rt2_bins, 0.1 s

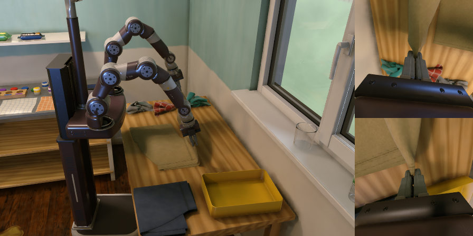R 526 -139 148, 27 5 -96, 95 15 27, 9. L 455 285 264, 27 5 -96, -95 -14 -27, 6. Base. Camera 391 -1531 1074, 3 87 -49, 100 -3 1

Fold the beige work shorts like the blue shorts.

0 133 125 128 129 129 126 242 136 125 128 128 128 126 238 122 127 130
